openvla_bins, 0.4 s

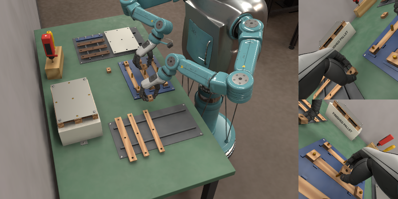R -26 -169 1523, 0 71 70, -94 24 -25, 24, tips 15 28 124, 22 67 125, 4 68 125. L 2 -12 1365, 0 71 70, 99 -12 12, 17, tips 16 -28 124, 21 -61 125, 4 -60 126. Base. Camera 1016, 0 -71 -70

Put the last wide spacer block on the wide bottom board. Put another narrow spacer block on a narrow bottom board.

130 132 132 128 128 128 26 128 128 128 128 128 128 128 128 128 128 128 128 128 128 128 6 128 128 128 128 128 128 128 128 128 128 128 128
